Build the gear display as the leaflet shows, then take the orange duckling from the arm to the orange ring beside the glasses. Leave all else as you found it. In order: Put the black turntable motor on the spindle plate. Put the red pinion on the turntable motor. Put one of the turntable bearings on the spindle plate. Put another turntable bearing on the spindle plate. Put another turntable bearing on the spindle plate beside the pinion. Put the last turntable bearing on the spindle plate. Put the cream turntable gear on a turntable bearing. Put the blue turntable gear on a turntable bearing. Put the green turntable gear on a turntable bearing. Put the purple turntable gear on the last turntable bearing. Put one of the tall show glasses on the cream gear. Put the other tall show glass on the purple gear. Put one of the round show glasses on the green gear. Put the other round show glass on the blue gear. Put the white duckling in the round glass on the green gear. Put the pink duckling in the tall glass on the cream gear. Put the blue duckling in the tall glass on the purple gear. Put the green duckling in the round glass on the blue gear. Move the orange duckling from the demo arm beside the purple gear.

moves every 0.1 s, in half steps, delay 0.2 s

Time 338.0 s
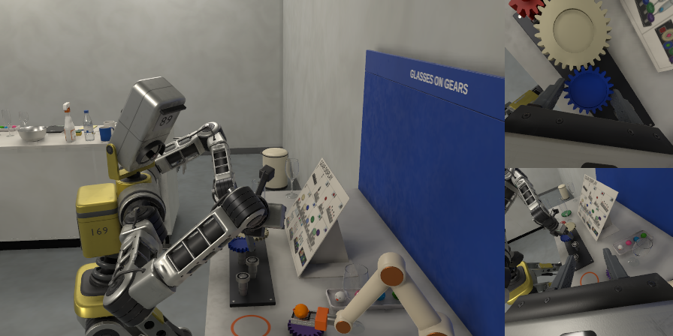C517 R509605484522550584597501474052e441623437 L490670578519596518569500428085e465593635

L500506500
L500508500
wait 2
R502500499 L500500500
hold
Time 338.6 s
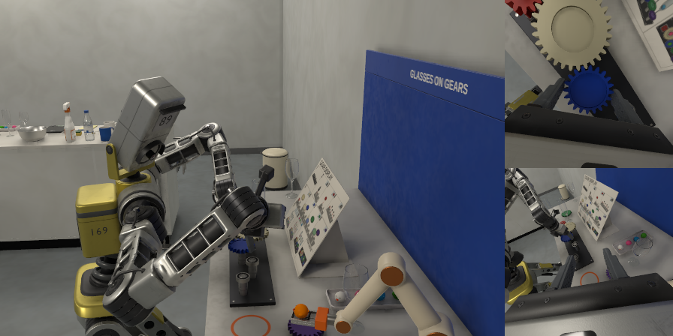C517 R509605484522550584597500474052e441623437 L491671578519596518569500428085e465593635

hold
hold
L500500500500500500514
hold
hold
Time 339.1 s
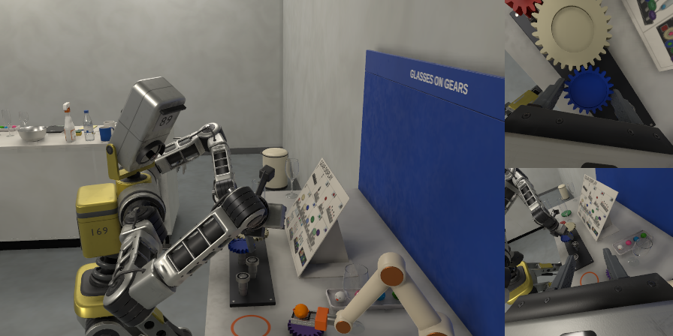C517 R509605484522550584597500474052e442623437 L491671578519597518569500428086e465593635

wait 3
R500500500499500498500 L499494498
L497486499
L496472509500504500500
R498500501 L496462525500510500511
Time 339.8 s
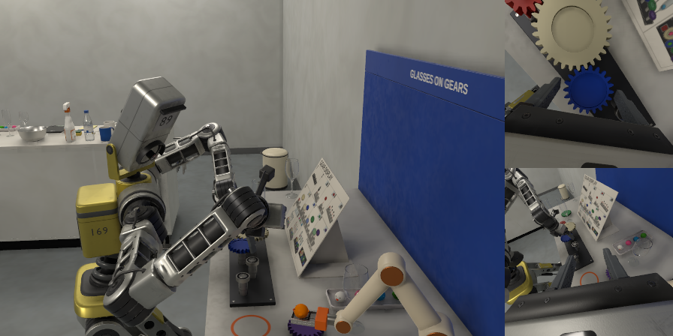C517 R509605484522551583597500474052e442623437 L490670578519597518569500428099e465593635

R498500501 L495464547500520500500
L495472567502528499500
L496480578502534499500
L497482583503536498500
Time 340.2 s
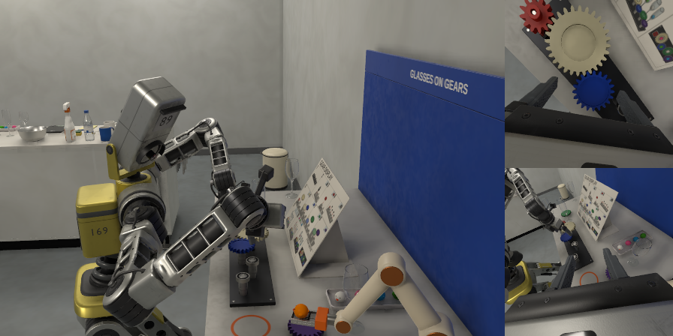C517 R509605484523550583597500474052e441623437 L489662586521596516561500421110e459589646

L497484583502534496500
L497486583501534497500
L497486583501534497500
L497486583501536497500e420516574
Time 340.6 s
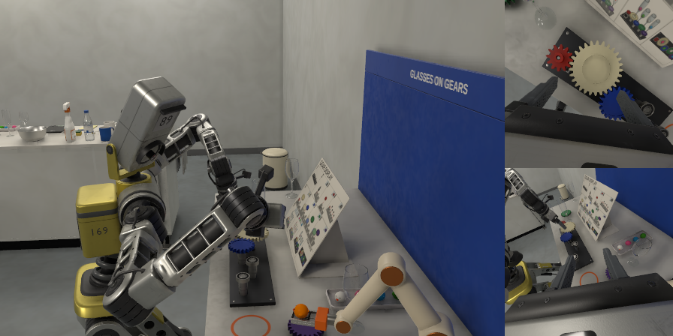C517 R509605484523550583597500474052e441623437 L488659604527596511538500407110e446591666

L497486583502536499500
L498486582501534497500
L500486581501534497500
L502488580502536496500
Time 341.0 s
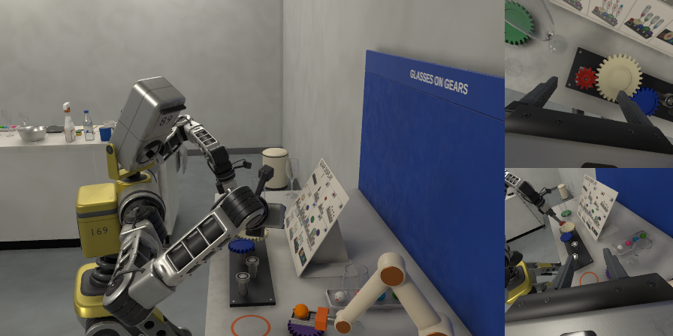C517 R509605484523550583597500474052e441623437 L488655622531595503512499401110e428596681

L508488578502536496500
L513488575501536497500
L518488572499536498500
L523490572498536497500
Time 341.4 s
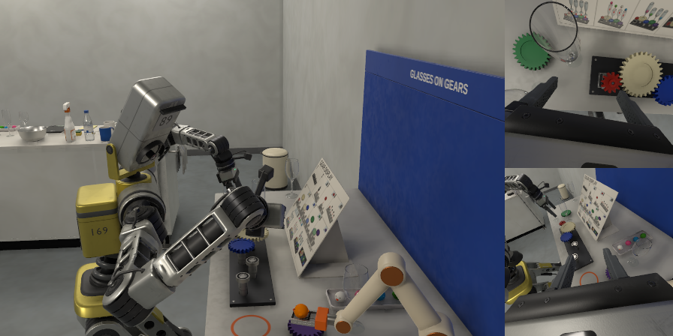C517 R509605484523550583597500474052e441623437 L489653640533594495485500401110e413604688

L526492570500534496500
L529494566500534496500
L532498564500536496500e504502500
L537502564498536497500
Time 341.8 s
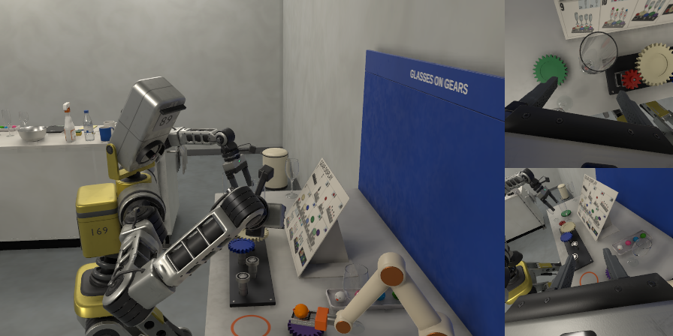C517 R509605484523550583597500474052e441623437 L494650655532593485459499409110e409608690

L542506561498536497500
L544516558497536495500
L541528552497534495500
L532538548496534493500
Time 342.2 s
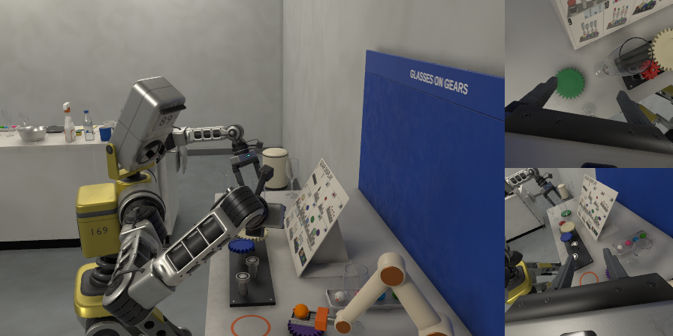C517 R509605484523551583597500474052e441623437 L502651669529592474436499423110e416609689

L515550542494534494500
L499562538494534494500
L483566531494532494500
L472564523493530495500
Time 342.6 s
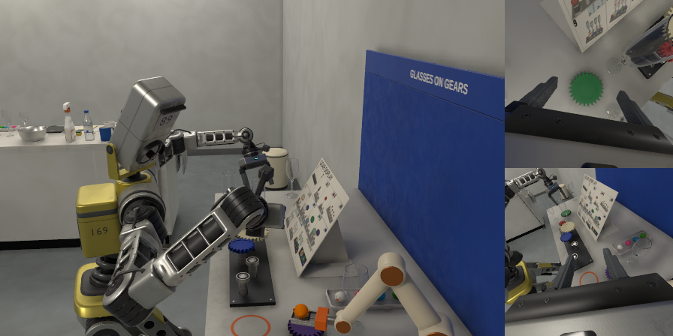C517 R509605484523551583597500474052e441623437 L507661679525590463418499442110e423614687

L475550517495522496500
L483534510496514498500
L490516503499508498500
hold
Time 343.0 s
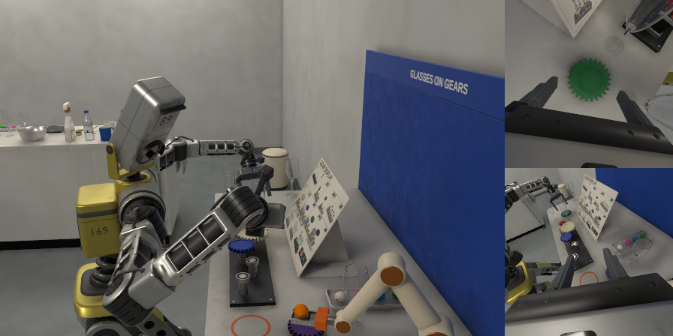C517 R509605484523551583597500474052e441623437 L502673684520587455409500459110e423620688

L500500500500500500500
hold
L500500500
hold
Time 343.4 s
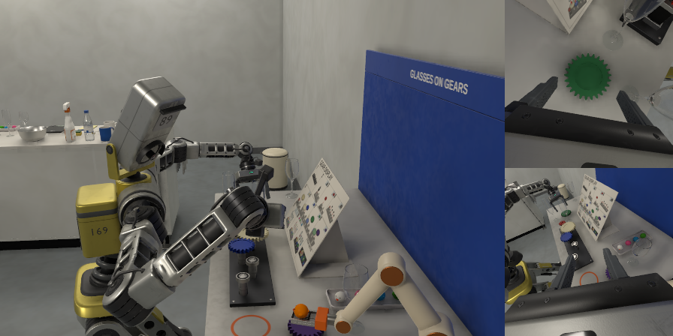C517 R509605484523551583597500474052e441623437 L502675684519587454408500462110e423620688

hold
L502508499500502500500
L504518495500504500500
L507532492500508500500
L507542489500512500500
L510540485500512500500
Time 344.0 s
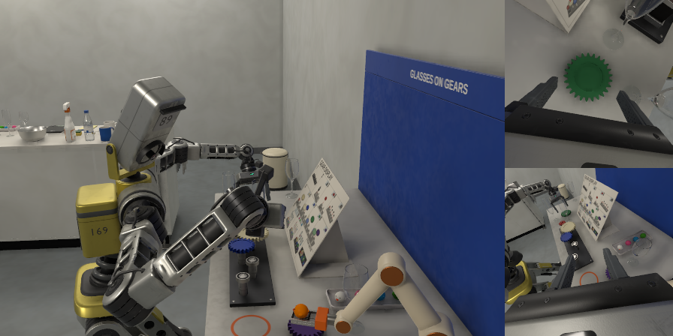C517 R509605484523551583597500474052e441623437 L502678683517587453406500465110e425622687

L510530481500508500500
L507518480502504499500
L507510480e502498499
L505504485500500500500e499494498
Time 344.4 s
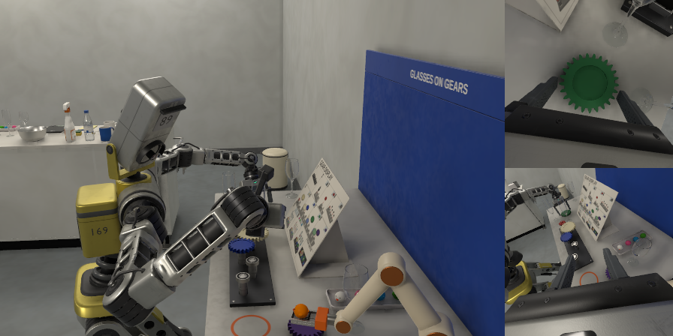C517 R509605484523551583597500474052e441623437 L504685679514587452404500471110e428625685

L505500488e502496499
hold
hold
hold
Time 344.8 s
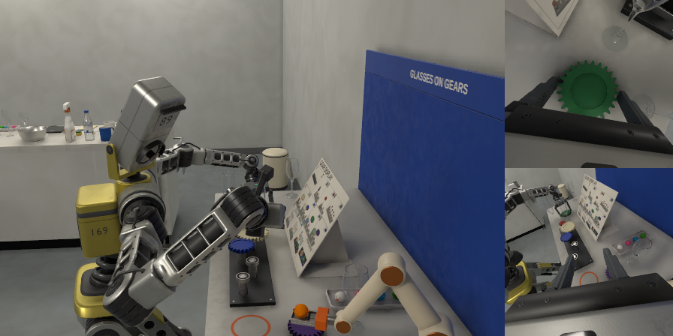C517 R509605484523551583597500474052e441623437 L505686677514587452404500471110e429624685

L500500500500500500460
L500500500500500500460
L500500500500500500490
L500500500500500500490
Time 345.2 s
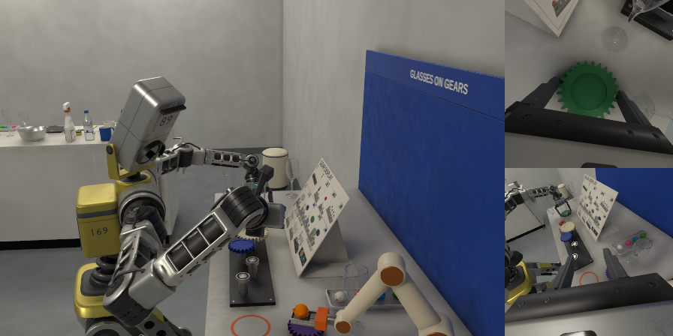C517 R509605484523551583597500474052e441623437 L505686677514587452404500471106e429624685

L500500500500500500490
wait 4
L498490501
L499474503
L502448503
L505428501500502500500
L506410499500504500500
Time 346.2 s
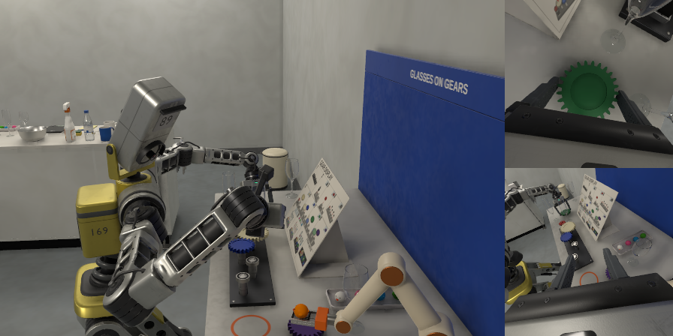C517 R509605484523551583597500474052e441623437 L505680677514587452404500471106e428622686

L508402498
L506396494500504500500
L504396491
L499400482500502500500e505456493
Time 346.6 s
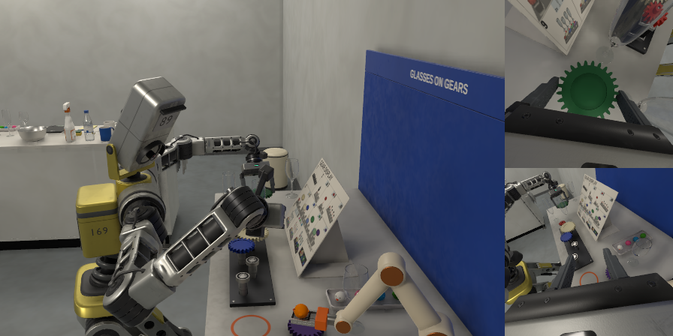C517 R509605484523551583597500474052e441623437 L507659677513587452404500473106e430614685

L495404471500504500500e502454492
L491414452
L488430435498502501500
L487450420497504499500
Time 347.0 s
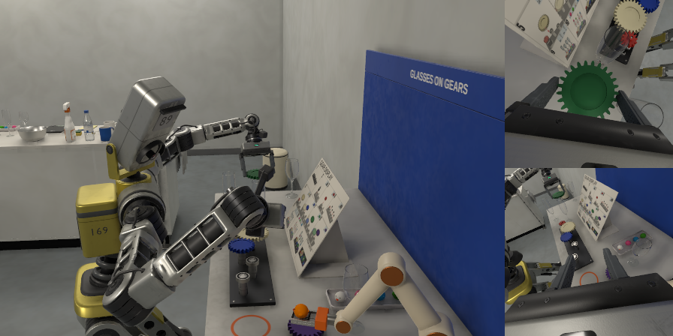C517 R509605484523551583597500474052e441623437 L506638670512587452403500475106e430605683

L486468407
L486484400500502500500
L487496397500502500500
L487506397e502492496
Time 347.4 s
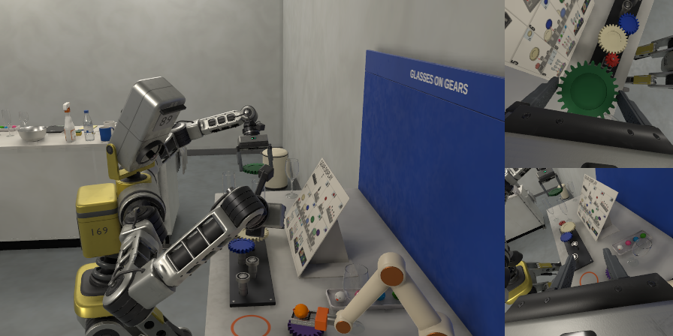C517 R509605484523551583597500474052e441623437 L503631650511587452403500477106e427603683

L488516399498504501500e508492493
L489524400e516494491
L490532402
L489540405499502498500
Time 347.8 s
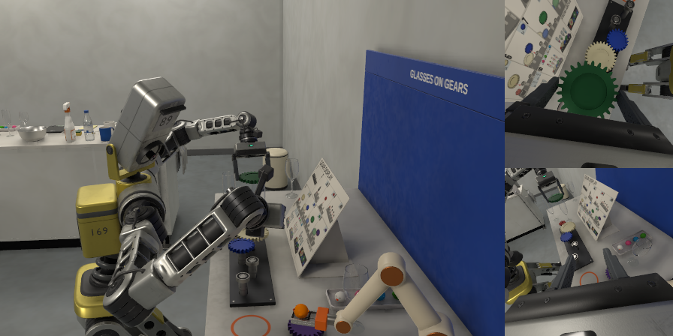C517 R509605484523551583597500474052e441623437 L500634628510587451402500479106e429601682

L490546406
L491548408500502500500
L492550410500504500500
L492552410e543500471
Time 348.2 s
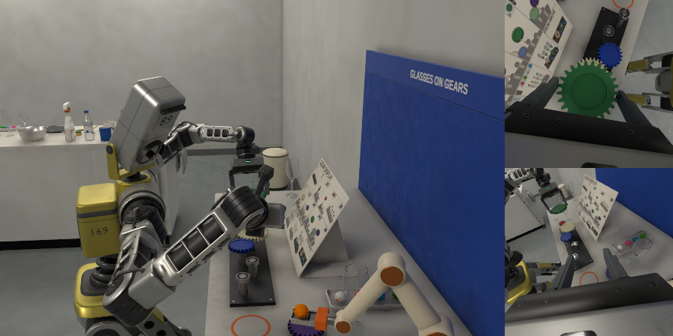C517 R509605484523551583597500474052e441623437 L498643607510587451402500481106e436602678

L490550411498502501500e545498465
L491548415
L493546423500502500500
L494534441
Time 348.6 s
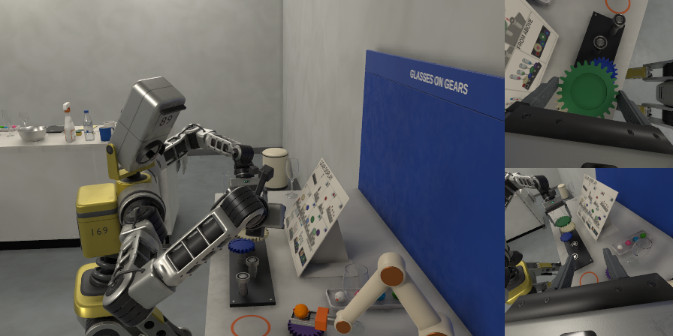C517 R509605484523551583597500474052e441623437 L496655587508587451402500482106e446602671

L496522461
R500500500 L499510482
hold
L500500500
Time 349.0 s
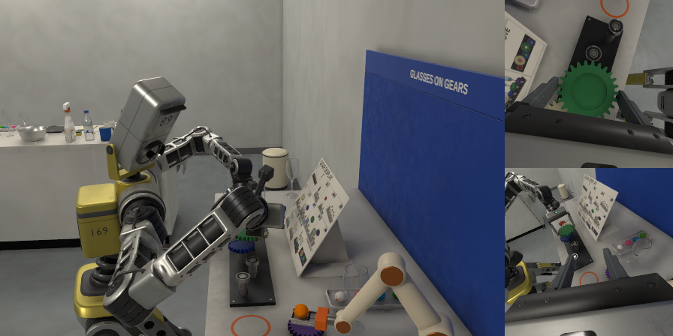C517 R509605484523551583597500474052e441623437 L495660578508587451401500483106e452603665

hold
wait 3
L500500493
L503502482
L506504467503500501500
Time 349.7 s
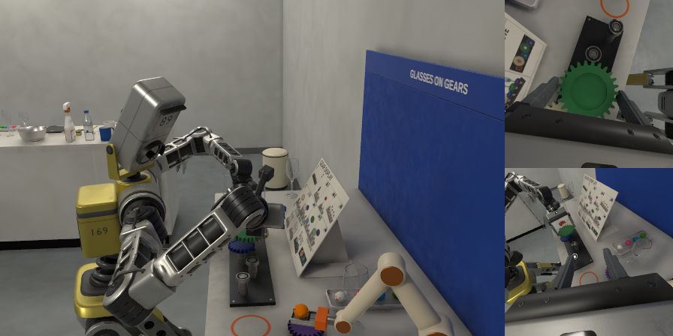C517 R509605484523551583597500474052e441623437 L495660578508587451401500483106e453603665

L508506454505500501500
L510508446505500501500
L509508444505500501500
L510510446505500501500
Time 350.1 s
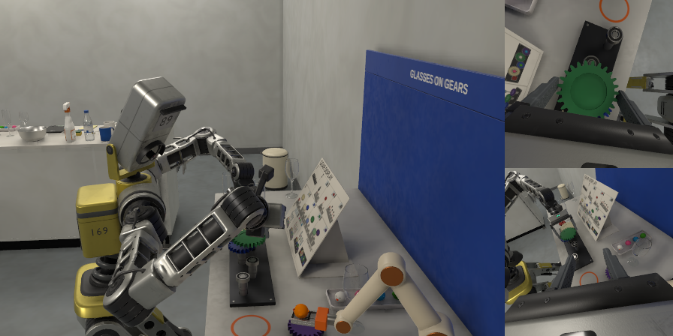C517 R509605484523551583597500474052e441623437 L497662568507588454401499483106e459602656

L510510448505500501500e526490441
L507512459505500501500
L505510472505500501500
L503510485505500501500
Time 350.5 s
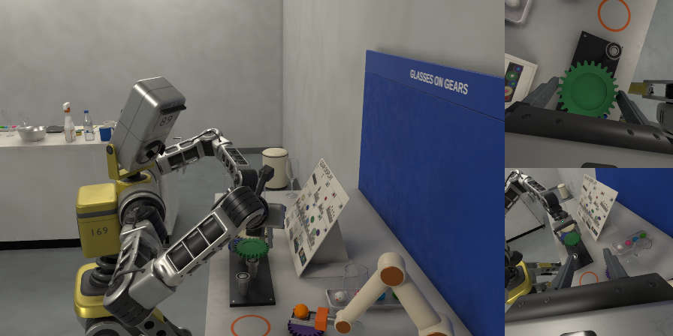C517 R509605484523551583597500474052e441623437 L499664557506591458401498483106e465600644

L501508495504500502500
hold
hold
hold
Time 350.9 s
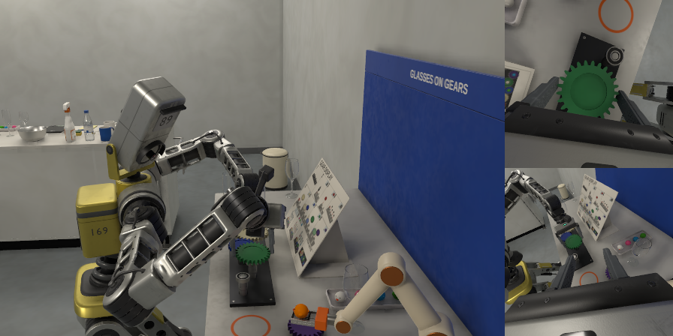C517 R509605484523551583597500474052e441623437 L500666555504592460401497483106e466601640

L499502498
L499504498500498500500
L500506500
L500506500
L500506500
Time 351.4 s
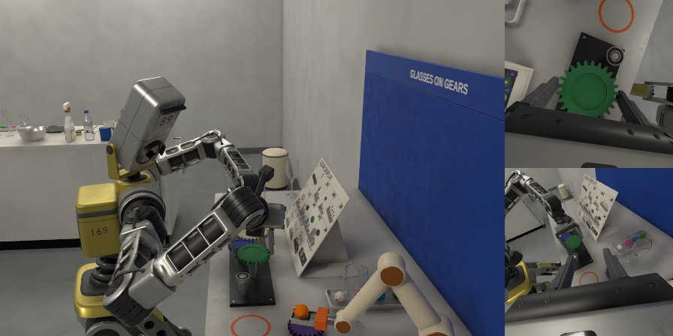C517 R509605484523551583597500474052e441623437 L499667555505592460402497482106e466601640

L498506501503500501500
L499506503
L500502504500500500500
L499500505
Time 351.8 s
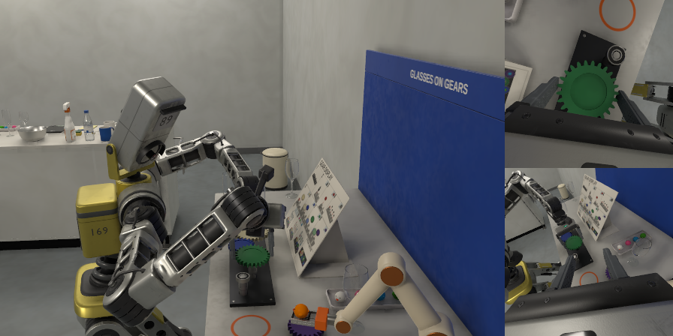C517 R509605484523551583597500474052e441623437 L499668555504592461402497482106e467601640

L497500506
L498502504497500499500
L498502504494500497500
L498502504491500496500
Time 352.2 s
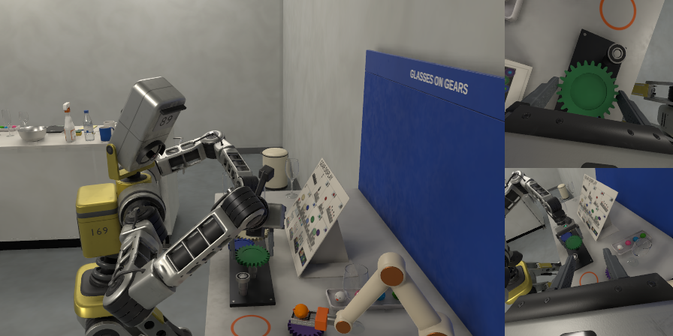C517 R509605484523550583597500474052e441623437 L499669556505591460402498482106e466602641

L498500504489500497500
L497502502491500496500
L498502501492500498500
L498504501
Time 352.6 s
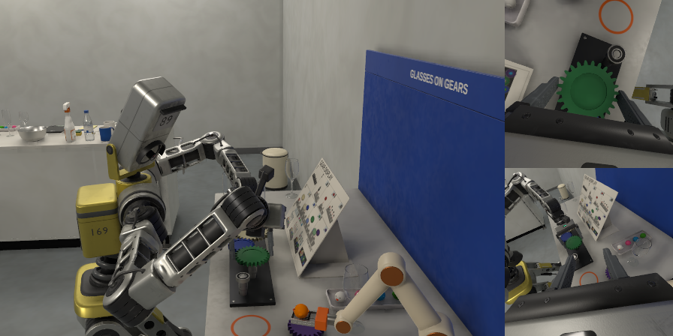C517 R509605484523551583597500474052e441623437 L499669556509588453402500482106e465604646

L498506501
L500508500500500500500
L500510500
L500506500
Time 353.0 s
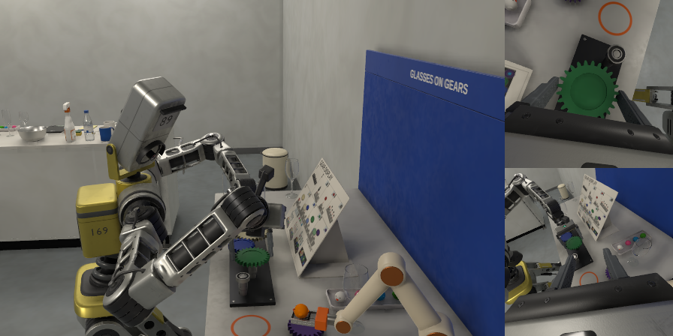C517 R509605484523550583597500474052e441623437 L499670556509587451402500482106e465605647

hold
hold
L500502500500500500514
hold
L499502498
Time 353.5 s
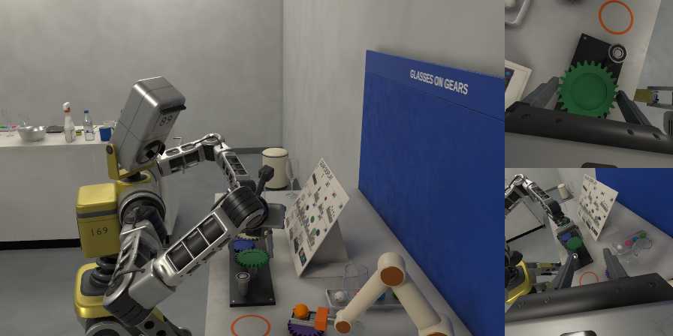C517 R509605484523551583597500474052e441623437 L499671556509587451402500482110e465605647

hold
hold
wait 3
R506514503497502502540 L499490503
R514532508490504503540 L500478507
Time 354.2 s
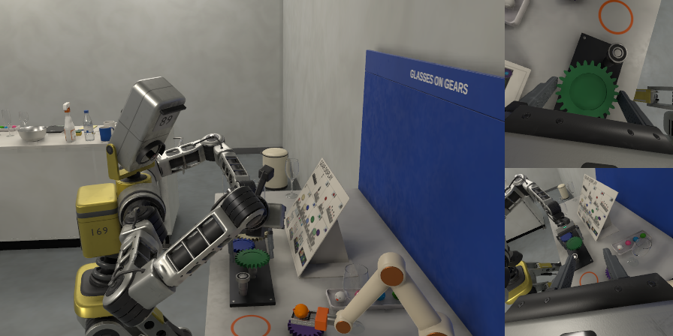C517 R509605484523551583597500474052e441623437 L499671556509587451402500482110e465606646

R521558513482506505537 L497466523
R529578518475510509500 L491462540
R534590522471512510500 L482466561
R535594521471510510500 L474476579
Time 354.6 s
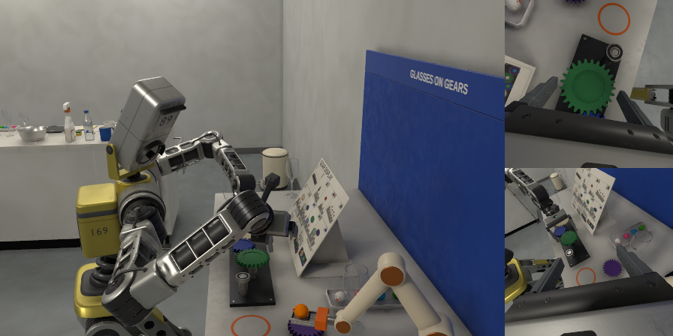C517 R514617487524562575595501469110e441622437 L498665561509587451402500482110e462603651

R535594521469510511500 L470482593
R535594521469512511500 L468486597e434500577
R534594520470512512500 L468488597e427502574
R533594518470512512500 L467488600e421508568
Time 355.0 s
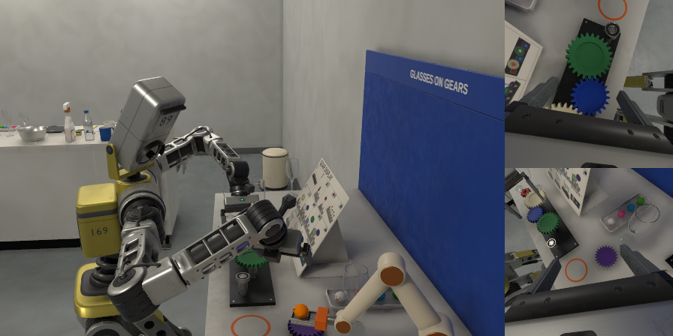C517 R521638492523579557592500462110e445620438 L492660580509586451402500482110e449602668

R532596516471512514500 L467486600
R532596512473512513500 L469488599
R529592502475512512500 L470488593
R522584494476510511500 L471490586
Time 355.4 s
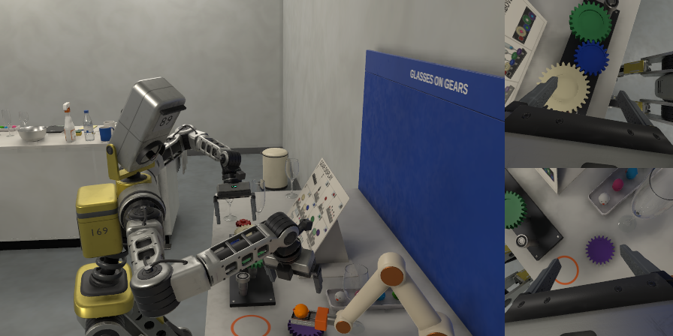C517 R529659495518591537589501454110e456620441 L484657602510586451402501482110e431605682

R514564492483508510500 L478492566
R509542492490506506500 L485494543
R504520495 L494498522
hold
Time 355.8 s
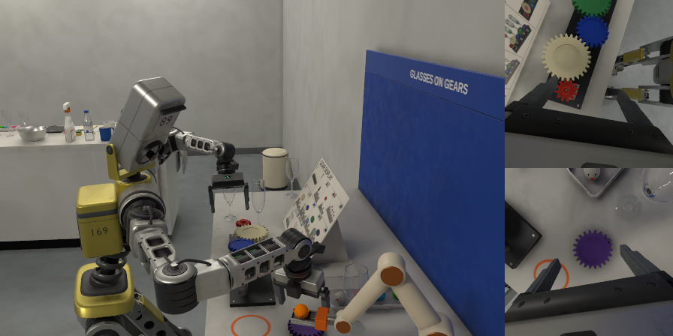C517 R532673494513596523585501448110e463622444 L479655616509586451402500482110e418609688

hold
hold
hold
R502510499500502500500
R503520501500504500500
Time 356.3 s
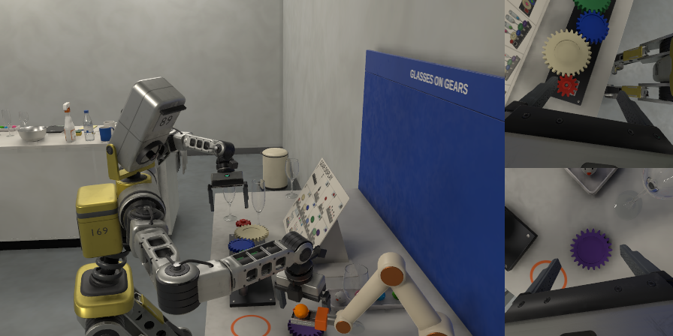C517 R532674494513596523585501448110e464622444 L479655617509587451402500482110e417609688

R505534504499506498500
R505542504497506499500
R506542503
R504534502500502500500
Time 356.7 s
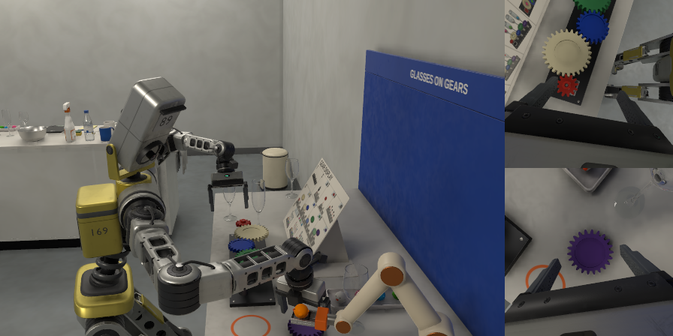C517 R533681494515597521583500444110e465623444 L479655617509587451402500482110e417609688

R503522501
R500512500
hold
hold
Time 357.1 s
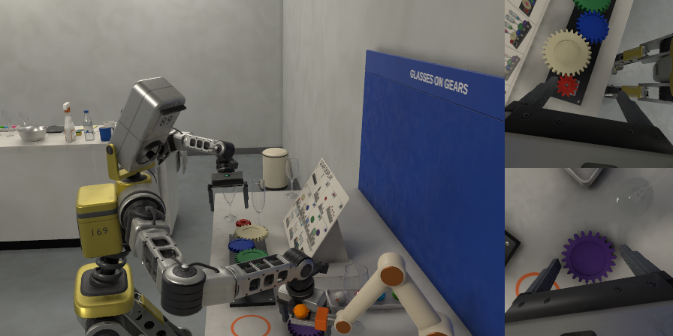C517 R534686494515597521583500444110e466624445 L479655617509587451402500482110e417609688

R500500500500500500460
R500500500500500500460
R500500500500500500460
R500500500500500500490
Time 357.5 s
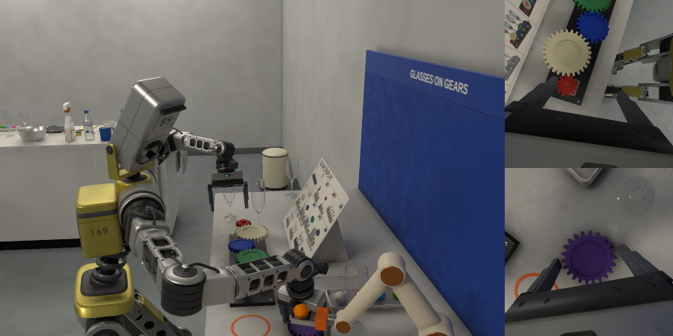C517 R534686494515597521583500444094e466624445 L479655617509587451402500482110e417609688

R500500500500500500490
R500500500500500500490
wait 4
R498490501
R495478503
R483466510502496499500
R464458518502490499500
R443456530500484500500
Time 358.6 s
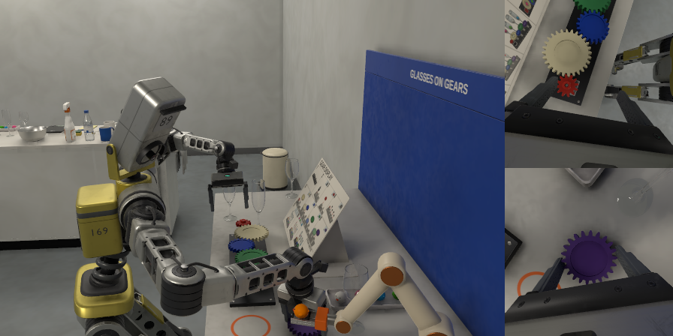C517 R533683495515597521583500444094e464623444 L479655617509587451402500482110e417609688

R427458542500480500500
R418460547501476502500
R416462546501474502500
R416464546500474500500
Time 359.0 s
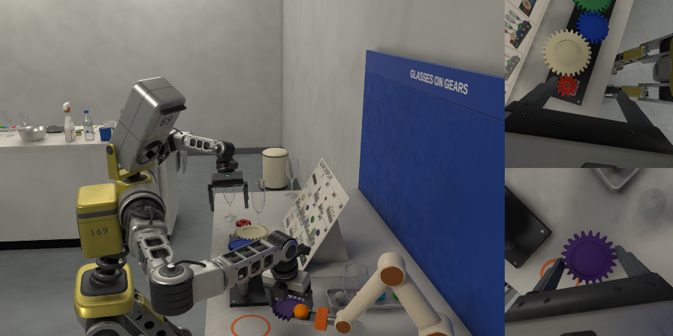C517 R519674502513596523589499455094e458621442 L479655617509587451402500482110e417609688

R416464546500476500500
R419464544499476503500
R426466540499478503500
R444476532501484502500
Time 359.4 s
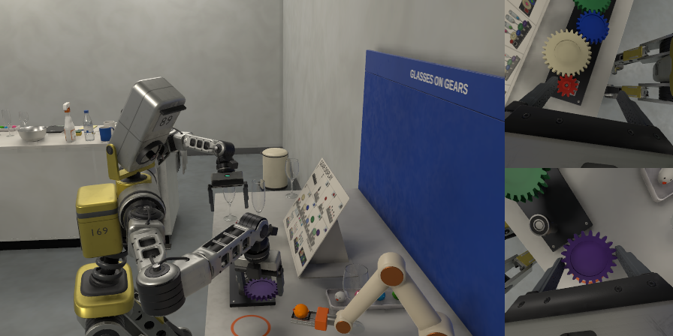C517 R501666512508596525596499473094e455620440 L479655617509587451402500482110e417609688

R464484521501490502500
R481492511501494502500
hold
hold
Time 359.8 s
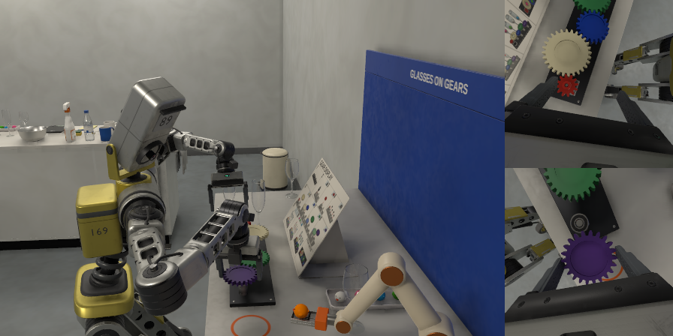C517 R490661518504597526599500484094e456620441 L479655617509587451402500482110e417609688

hold
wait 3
R501502509502500499500
R502504520503500498500
R505506534505500497500
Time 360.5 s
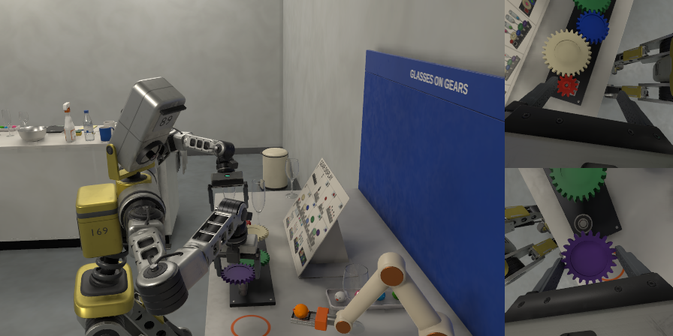C517 R490661519504596526599500484094e456620441 L479655617509587451402500482110e417609688

R507510544506500499500
R507512549508502498500
R508512546510502497500
R505512536510500497500
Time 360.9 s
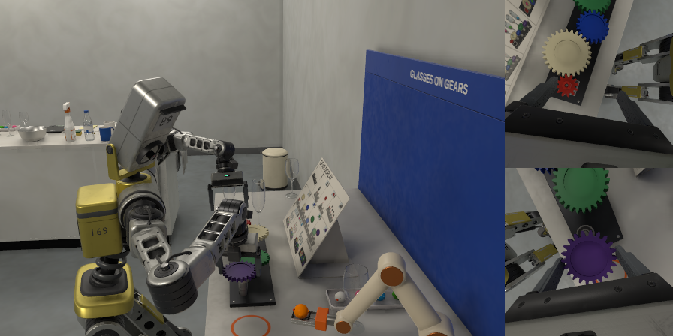C517 R491663527505595530599499484094e464621444 L479655617509587451402500482110e417609688

R502512524508500498500
R501510511506500499500
R501508502503500498500
hold
